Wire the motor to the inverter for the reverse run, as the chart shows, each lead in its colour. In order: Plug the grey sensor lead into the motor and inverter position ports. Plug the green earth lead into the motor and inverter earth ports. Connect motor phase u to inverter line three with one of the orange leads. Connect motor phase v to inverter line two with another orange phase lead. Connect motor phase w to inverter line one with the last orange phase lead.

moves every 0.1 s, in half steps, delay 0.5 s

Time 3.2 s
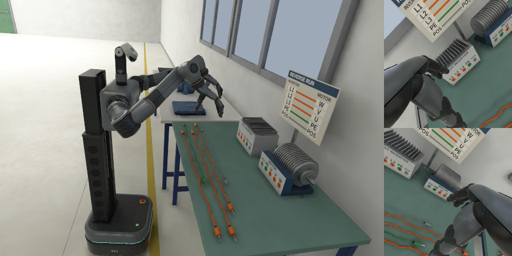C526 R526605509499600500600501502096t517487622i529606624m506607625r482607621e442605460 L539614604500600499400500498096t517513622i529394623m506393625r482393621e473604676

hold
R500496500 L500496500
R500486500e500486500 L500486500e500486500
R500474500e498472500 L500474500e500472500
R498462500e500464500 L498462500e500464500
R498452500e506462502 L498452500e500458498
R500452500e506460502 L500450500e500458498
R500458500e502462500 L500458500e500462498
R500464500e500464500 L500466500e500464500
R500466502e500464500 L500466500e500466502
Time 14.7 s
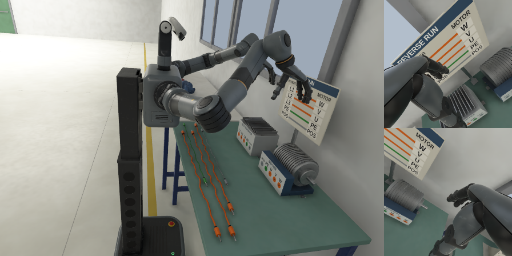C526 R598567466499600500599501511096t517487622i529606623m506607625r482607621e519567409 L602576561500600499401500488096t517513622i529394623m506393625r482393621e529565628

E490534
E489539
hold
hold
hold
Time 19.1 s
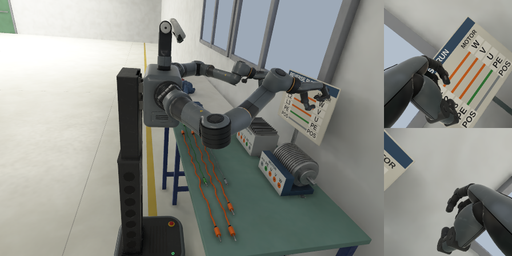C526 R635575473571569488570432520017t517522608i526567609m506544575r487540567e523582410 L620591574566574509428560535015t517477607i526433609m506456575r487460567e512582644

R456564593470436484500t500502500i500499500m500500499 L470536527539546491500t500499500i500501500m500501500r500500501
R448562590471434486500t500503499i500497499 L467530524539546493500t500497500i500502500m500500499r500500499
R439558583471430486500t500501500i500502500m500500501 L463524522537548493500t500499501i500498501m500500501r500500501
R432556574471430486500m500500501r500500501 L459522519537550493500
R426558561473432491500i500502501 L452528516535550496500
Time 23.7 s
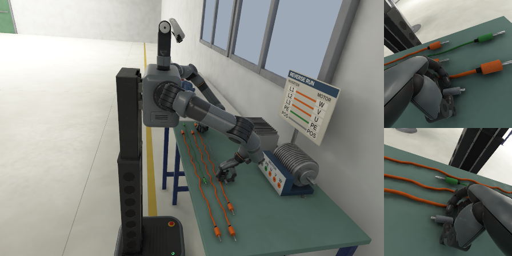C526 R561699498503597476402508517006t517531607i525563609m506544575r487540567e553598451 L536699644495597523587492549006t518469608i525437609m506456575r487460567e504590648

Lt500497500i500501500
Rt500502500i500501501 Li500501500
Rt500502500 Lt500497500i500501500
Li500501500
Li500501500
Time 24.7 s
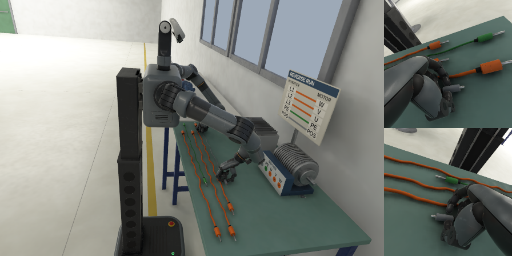C526 R562699498504597476402508517003t518536608i526566609m506544575r487540567e553598451 L536699644495597523587492549000t518463608i526436609m506456575r487460567e504590648

Rt500502499 Lt504479485i498522486
Lt504480487i498521487m500500497r500500497
Rt500502500 Lm500500497r500500497
Lm500500497r500500497
Lm500500497r500500497
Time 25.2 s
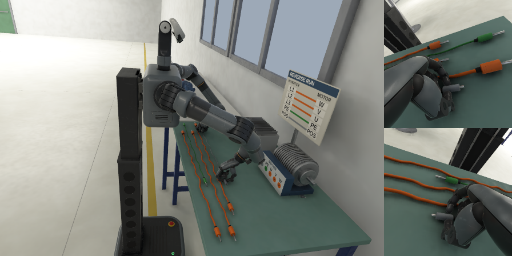C526 R562699498504597476402508517000t518538608i526566609m506544575r487540567e553598451 L536699644495597523587492549000t518461607i525437608m506456574r487460566e504590648

Rt500502498i500496499m500500499r500500499 Lm500500497r500500497
Rt502511493i499487494m500500497r500500497
Rt502512492i499486493 Lm500500497r500499497
Rt502510494i499488495m500500497r500500497
Rt502511494m500500497r500500497
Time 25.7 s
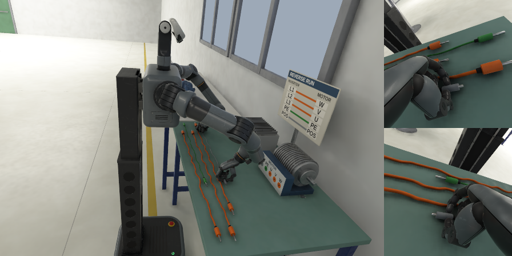C526 R562699498504597476402508517000t518540608i526566609m506544575r487540567e553598451 L536699644495597523587492549000t516459606i525438608m506456569r487460561e504590648

Rt502511493i499487494m500500497r500500497 Lm500499498r500499499
Rt502512493m500500497r500500497
Ri499486493m500500497r500501498
R504502499t503513492i499485493r500501498 L504502502
R508488501 L508486499
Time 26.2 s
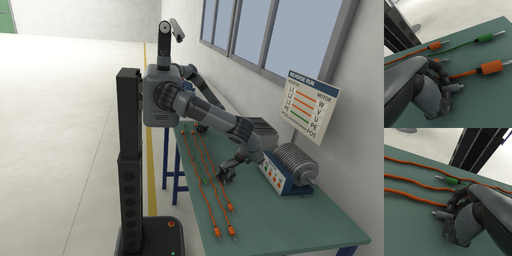C526 R561699498503597476402508517000t518541607i526564608m506544571r487540563e553598451 L536699644495597523587492549000t516459606i525438608m506456565r487459557e504590648

R514470504500498498500t503514491i499484492m500500498r500501499 L515466496500502498500
R517458508500490496500 L520450484500510496500t505482488i499520488r500499499
R519454510501480494500t503516490i499483491r500501499 L521444476501520494500t504486491i499516491m500500499
R519458512501470492500 L522452472499528492500t503490494i499512494m500499498r500499498
R520466515503466490500t503517489i498482490m500501499 L524462471499530490500t502492496i499510495r500499499
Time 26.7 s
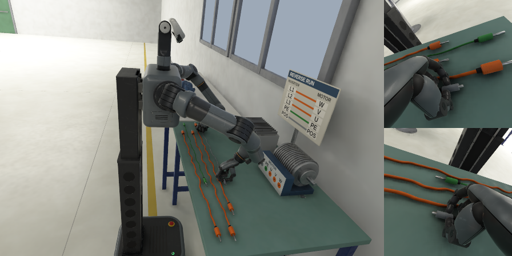C526 R562699498504597476402508517000t517541607i526564609m506544567r487541560e553598450 L536699644496597523587492549000t516460606i525438608m506455564r487458557e503589648

R520472515503466490500 L527468465499532490500m500500499
R522476517503466490500t504518488i499482489r500500499 L527472463497532492500t503490495i499511495m500501501r500500501
R522480517503466490500t504519487i499481488 L528474457497532492500t504489494i499512494
R522482517505466493500 L528478451497532492500t504487492i499514492
R522482519505466493500 L529480447495532491500
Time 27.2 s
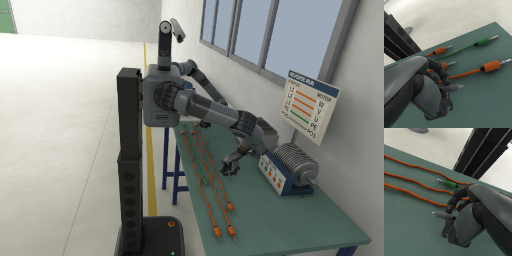C526 R567688500513597479401513500000t517541607i525563609m506544566r487542559e556590452 L542686639505597523593487534000t516460606i525438608m506454562r486457555e502581649

R522486521505466491500t504520486i498480487m500500499r500500499 L529484443495532491500t504486491i499515491
R521488523507466491500 L531488441495532491500t505485491i499516491
R521490523507466493500 L532490437493532491500
R521494523507466493500 L532494434493532491500i499515491e530498484
R519496523507466493500 L533496432493532491500t504489494i499511494m500499499r500500499e535500480
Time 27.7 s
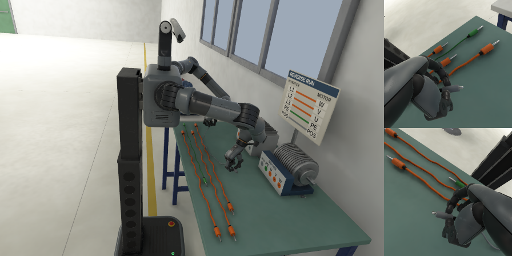C526 R574682505526596489407522470000t517541607i525564609m506545565r487542558e558584456 L550679627520597517598479505000t516460607i525438609m506455563r486457556e505577648

R519498523509466495500 L531500431493532491500t503491495i499509495
R519500525509466495500 L531502431493532493500m500499500r500501500
R519502525509466495500 L531504429491532493500m500500501r500500501
R519504523509466495500 L531506429491532493500
R519506523511466495500 L529510431491532495500
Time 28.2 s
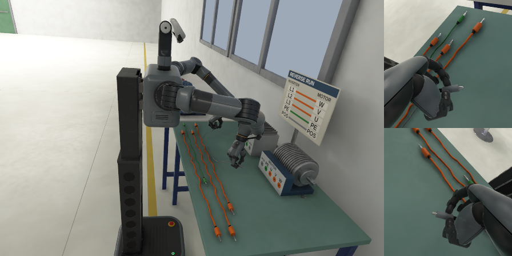C526 R580679512534594505423531443000t517541607i525563609m506545564r487542557e558581460 L559676610531595503593470477000t516460607i525438609m506455563r486457556e512577644

R517508522511466495500 L530512433491532495500
R516510520510466497500 L530514437491532495500
R516512518510464499500 L528516441491532495500
R516514518510466499500 L527520447490532497500t504489493i499512493
R514516516510466499500 L526522453488532497500
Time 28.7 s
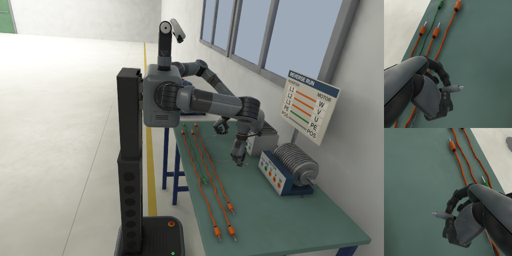C526 R585680519533591524447539425000t517541607i525563609m506545564r487542557e559581461 L568677590535592485579462453000t516460607i525438609m506454563r486457556e522581637

R514518514510466499500 L525524463488534497500t504488493
R517518510510468499500 L524526471490530497500t505485491i499514491
R515520508506480499500 L525528481494518497500t505483490i499516490
R511520505 L521526491t506481488i499518488
R508512503 L513516496t506480487i499519487
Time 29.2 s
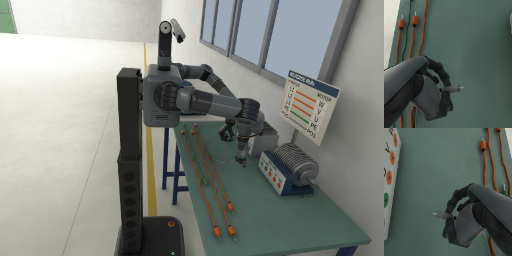C526 R590683525524588542474547416000t517541607i525563609m506545564r487542557e558583460 L575682573531589467561454435000t516460607i525439609m506454563r486457556e529587630

R502504502500500500500 L502506498500500500500t506481487i499519488
Lt505485491i499515491m500500499r500500499
Lt504489494i499511494m500500498
Lt503491495i499509495m500500499
hold
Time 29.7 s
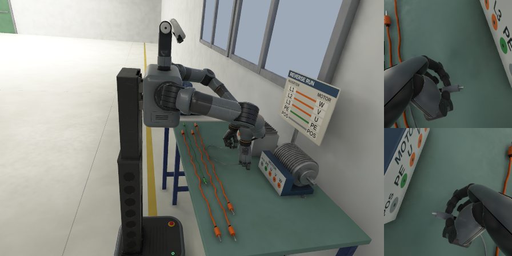C526 R593688528515585550490552415000t517541607i525563609m506545564r487542557e558587461 L582689567526586456548449428000t516460607i525438609m506454563r486457556e531592625

R506500501 L508500503t504491495m500500501
R514500502 L517498506
R520500504 L525498509500498502500
R526500505500502498500t505521485i498479486m500500499r500501500 L533498512500496502500
R529500508 L537500513500496502500
